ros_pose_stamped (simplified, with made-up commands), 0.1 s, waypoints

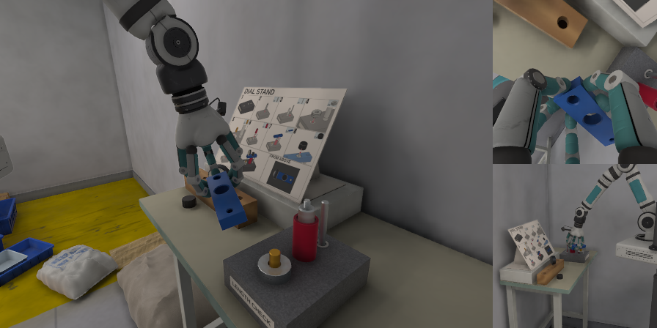R 544 104 152, 25 5 -97, -2 -100 -6, 48, tips 0 -22 144, 25 -4 145, 25 25 144, -27 27 145, -27 -5 145. Camera 470 -358 342, 26 91 -32, 96 -29 -2
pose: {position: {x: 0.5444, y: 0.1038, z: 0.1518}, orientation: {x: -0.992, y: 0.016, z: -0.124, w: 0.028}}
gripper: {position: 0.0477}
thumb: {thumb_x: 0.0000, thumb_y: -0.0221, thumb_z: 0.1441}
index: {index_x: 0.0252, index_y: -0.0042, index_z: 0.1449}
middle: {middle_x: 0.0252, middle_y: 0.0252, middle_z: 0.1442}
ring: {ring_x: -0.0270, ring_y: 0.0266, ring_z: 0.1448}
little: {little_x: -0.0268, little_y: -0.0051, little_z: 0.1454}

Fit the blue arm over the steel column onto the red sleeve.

pose: {position: {x: 0.5798, y: 0.0746, z: 0.1711}, orientation: {x: -0.975, y: 0.173, z: -0.134, w: 0.037}}
gripper: {position: 0.0322}
thumb: {thumb_x: 0.0000, thumb_y: -0.0050, thumb_z: 0.1340}
index: {index_x: -0.0093, index_y: -0.0126, index_z: 0.1248}
middle: {middle_x: -0.0039, middle_y: 0.0227, middle_z: 0.1346}
ring: {ring_x: 0.0040, ring_y: 0.0247, ring_z: 0.1355}
little: {little_x: 0.0087, little_y: -0.0159, little_z: 0.1253}
